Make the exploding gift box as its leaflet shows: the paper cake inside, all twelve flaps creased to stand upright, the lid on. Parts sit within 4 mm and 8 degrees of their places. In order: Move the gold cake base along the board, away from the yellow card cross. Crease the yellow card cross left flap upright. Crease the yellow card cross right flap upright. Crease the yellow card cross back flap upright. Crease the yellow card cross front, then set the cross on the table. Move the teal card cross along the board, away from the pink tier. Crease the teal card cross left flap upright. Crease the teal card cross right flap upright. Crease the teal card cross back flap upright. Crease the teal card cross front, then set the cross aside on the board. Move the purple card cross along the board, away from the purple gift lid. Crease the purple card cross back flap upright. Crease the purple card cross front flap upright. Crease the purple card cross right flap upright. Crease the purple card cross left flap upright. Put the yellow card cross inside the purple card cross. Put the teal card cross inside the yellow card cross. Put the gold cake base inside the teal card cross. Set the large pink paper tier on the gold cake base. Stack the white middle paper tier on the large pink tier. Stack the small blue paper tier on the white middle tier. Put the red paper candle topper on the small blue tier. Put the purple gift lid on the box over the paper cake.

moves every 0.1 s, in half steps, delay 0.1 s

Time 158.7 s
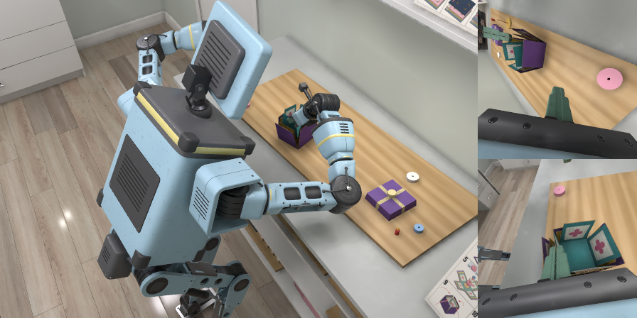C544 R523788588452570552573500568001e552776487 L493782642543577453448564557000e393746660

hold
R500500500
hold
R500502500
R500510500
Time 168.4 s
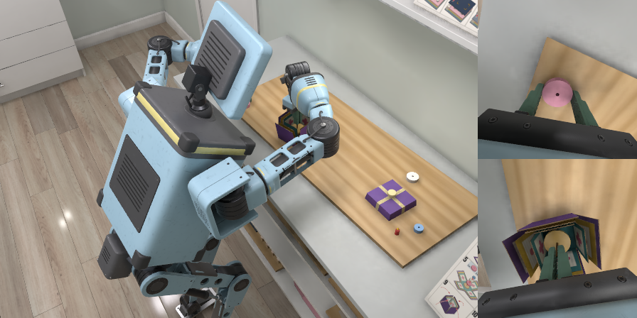C544 R530797594499600500573500568004e542747518 L477813648500600500573499568052e402749661

R500518500
R500506500
R500500500
hold
R498500499
R495500498
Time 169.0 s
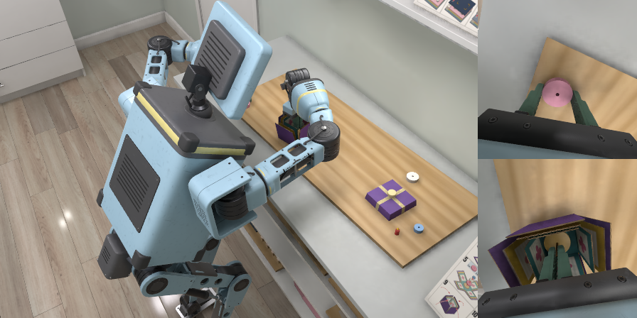C544 R530802594500600500573500568004e542749518 L477813648500600500573499568052e402749661

R492500494
R492500494
R493500492
hold
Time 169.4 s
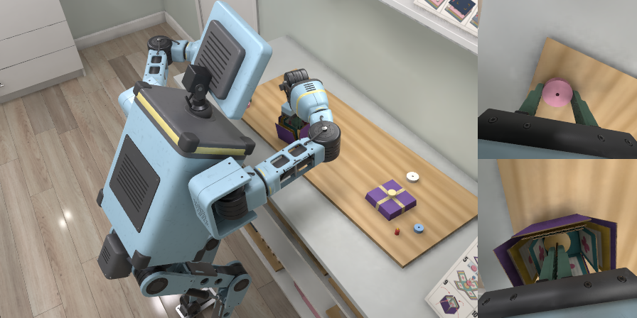C544 R529802593500600500573500568004e542749517 L477813648500600500573499568052e402749661

R500500500
R506500507
R511500509
R507502508
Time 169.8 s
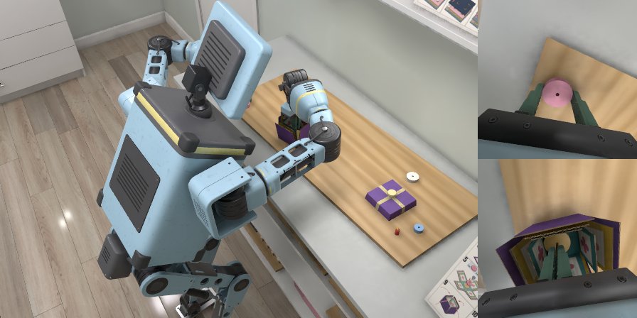C544 R529802593499600500573500568004e542749517 L477813648500600500573499568052e402749661

hold
R500502500
hold
hold
hold
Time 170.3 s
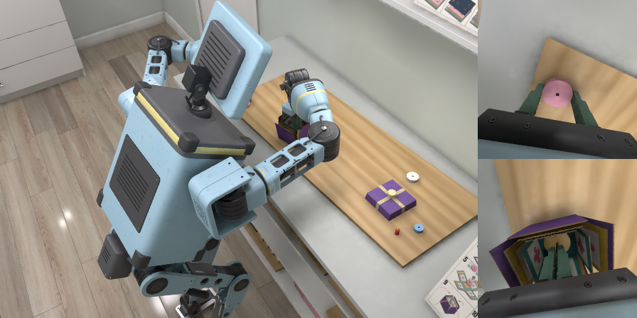C544 R530802594500600500573500568004e542750518 L477813648500600500573499568052e402749661

R500500500500500500512
hold
hold
hold
R500496500500500500515
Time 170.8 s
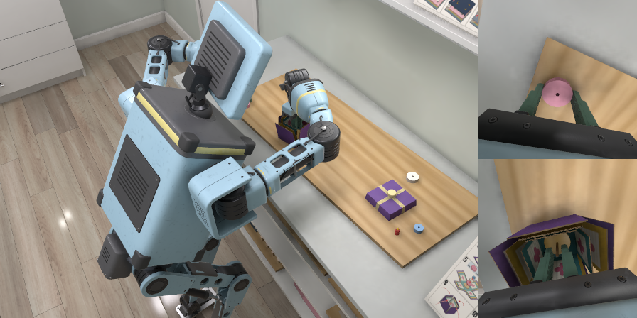C544 R530802594500600500573500568016e542750518 L477813648500600500573499568052e402749661

R501488503
R501484503500500500517
R501482503
R502486501500500500518 L501488498
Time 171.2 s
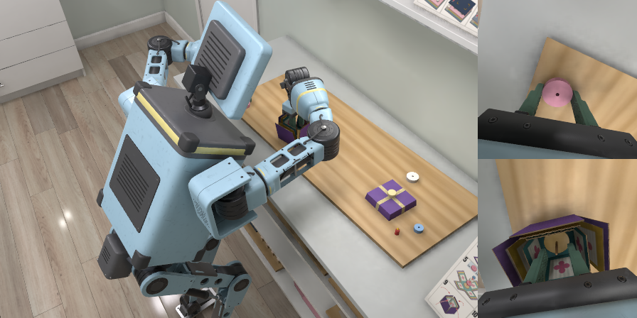C544 R530800595500600500573500568045e542749518 L477813648500600500573499568052e402749661

R500490500 L500466496e498484499
R500492500500500500518e499494502 L508442486e510474498
R500492500e500490500 L525426470e529468500
R501482498 L540422455e553466495
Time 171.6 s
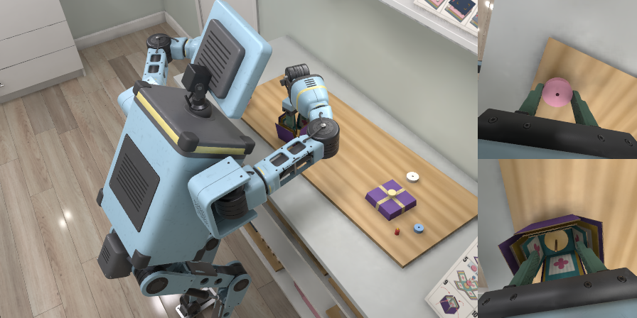C544 R530798595500600500573500568077e541747518 L478806646501600500573499568052e403746661

R502456501 L552422444e565462492
R505450494 L558438436e571464488
R509452484 L564454428e583470483
R524464462 L570472424e587476478
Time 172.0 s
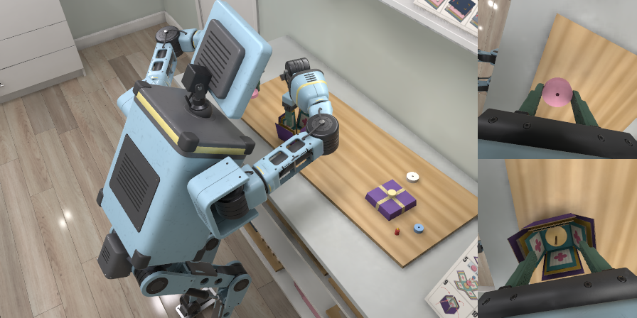C544 R530790594500600500573500568079e541742518 L488790635500600501573499568052e416739659

R542478436 L573486421498500499500e593478470
R557488414 L576496420e594482463
R561492405 L575500418
R561492405 L575500418
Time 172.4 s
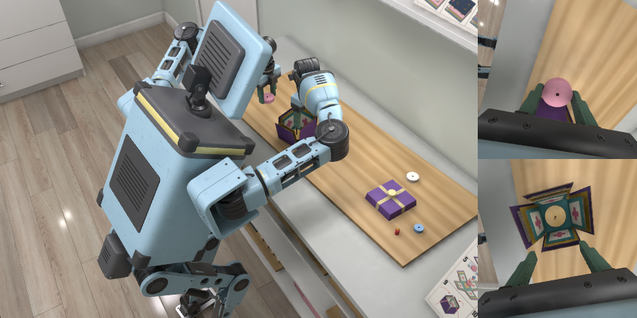C544 R538785582500600500573500568079e548740506 L504786618500600500573500568052e436734653

R561492405 L574500419
R560492406 L573500421e582490441
R561490405 L574500419
R557492409 L570500424
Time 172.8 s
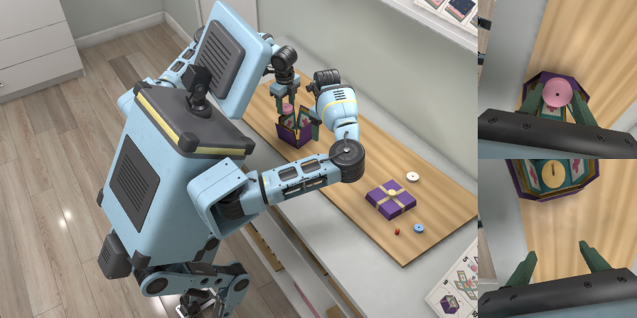C544 R552783561499600500573500568079e554741485 L520786601500600500573500568052e455733641

R550494424 L559502432
R534494450 L543500454
R515496476 L518500480
hold
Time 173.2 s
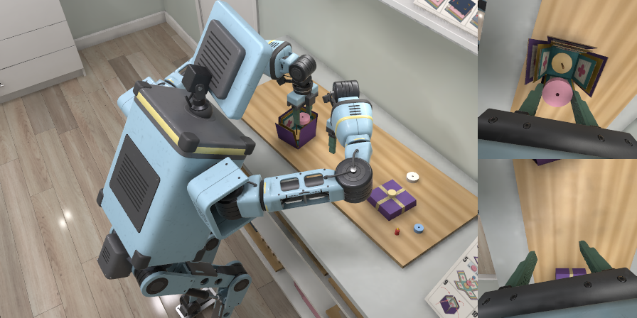C544 R562781545499600500573500568079e556742469 L533786587500600500573500568052e468733628

hold
hold
hold
L492500514
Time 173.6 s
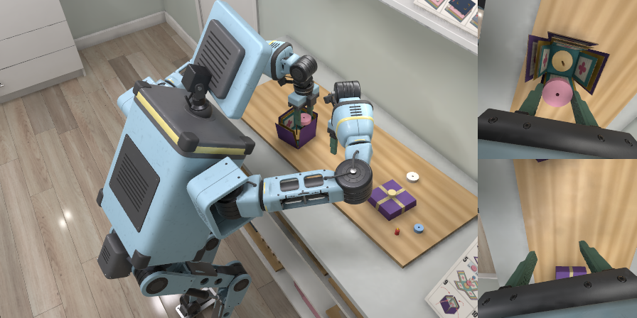C544 R562781544499600500573501568079e556742469 L533786587501600500573499568052e469733628

L482502529e478494523
L476506539
L475512537
R500500500 L482526525
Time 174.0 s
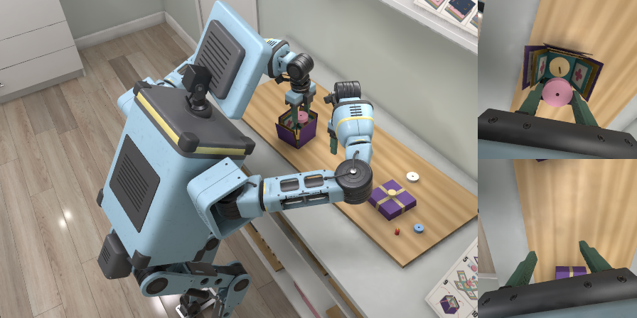C544 R562781544499600500573501568079e556742469 L530787592501600500573499568052e465733632

L492540512
L499542502
L500536500
L500532500
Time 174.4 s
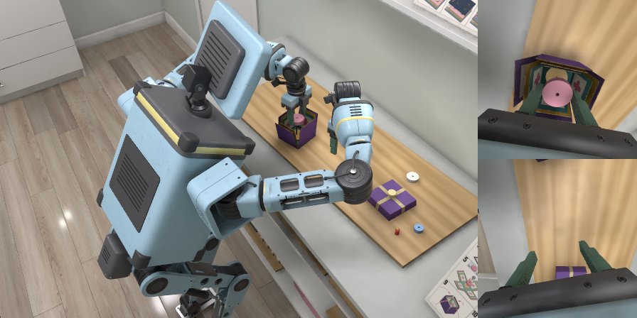C544 R563781544499600500573501568079e556742469 L528794595501600500573499568052e463737636

L500534500
L500544500e504516500
L500552500e504520500
L503544499e504520500
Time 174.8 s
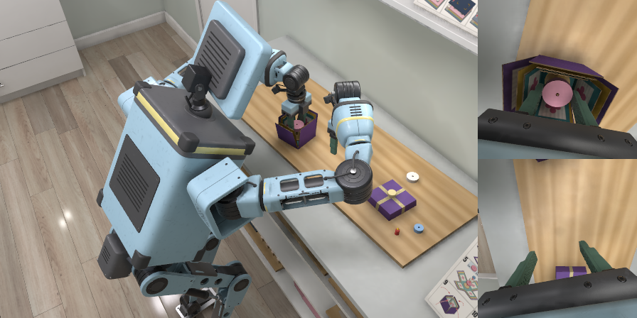C544 R562781544499600500573501568079e556742469 L528802595500600500573500568052e463741636

Re498494499 L500534500e505516498
L500518500
hold
hold
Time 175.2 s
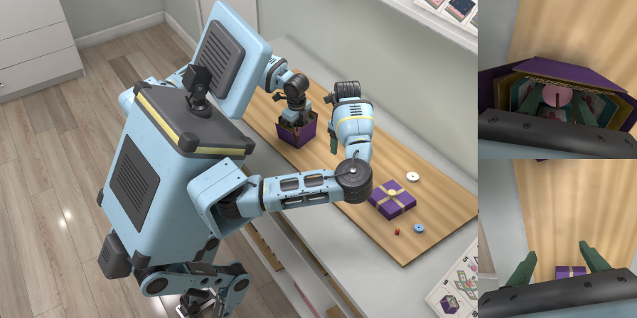C544 R563781544499600500573500568079e556741469 L528809595501600500573499568052e464744636

hold
L500500500500500500506
hold
hold
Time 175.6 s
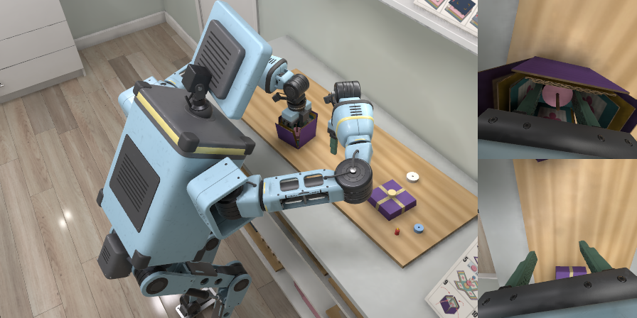C544 R562781544499600500573501568079e555741469 L528810595501600500573499568058e464744636

hold
L500494500
L500470500
L500442500
L500422500
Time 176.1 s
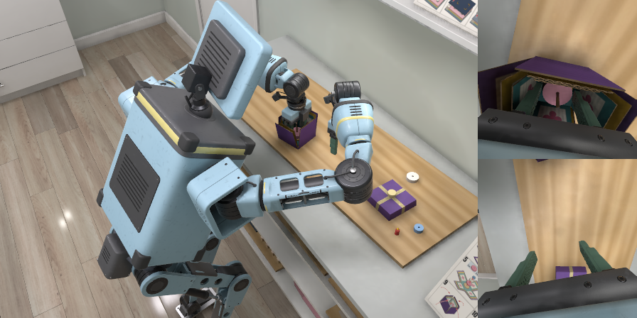C544 R563781544499600500573501568079e556741469 L528807595501600500573499568058e464743636

L497414501e494454495
L494418508
L486432522
L468454551
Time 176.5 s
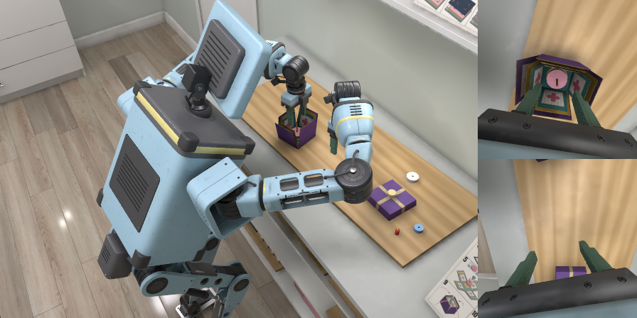C544 R563781544499600500573501568079e555741469 L527790595501600500573499568058e462734636

L448468580e436490550
L439472595e423488553
L440474594
L448478582
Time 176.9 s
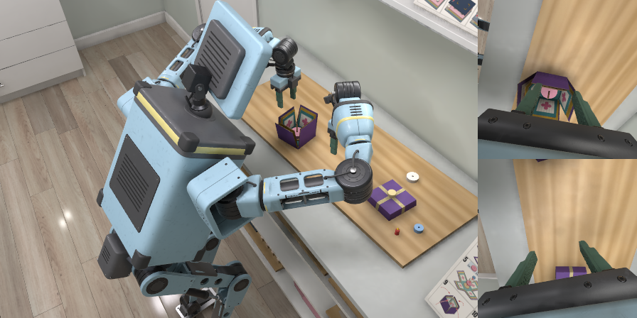C544 R562781544499600500573501568079e556741469 L518781611501600500573499568058e449731645

L459482565
L477490536
L492498512
hold
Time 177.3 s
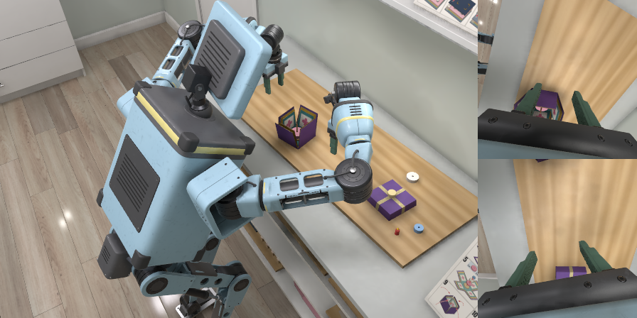C544 R562781544499600500573501568079e556741469 L509777624501600500573499568058e437732651

hold
hold
hold
B503499500
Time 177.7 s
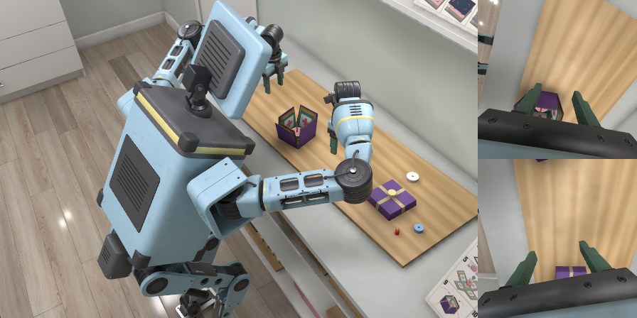C544 R562781544499600500573501568079e556741469 L509778624501600500573500568058e437732651

B512496502
B521493503
B520493503
B511496501
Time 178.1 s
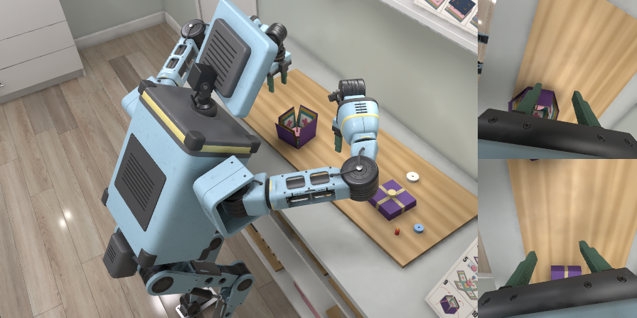C544 R568781546499600500573500569079e560741470 L514777626501600500573499569058e441732653

hold
hold
hold
hold
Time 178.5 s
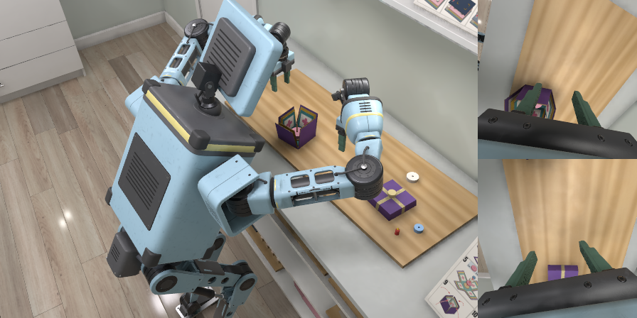C544 R569781547499600500572500569079e563741471 L515777627501600500573499569058e444732653

hold
hold
R503500499500500500497
R525512494
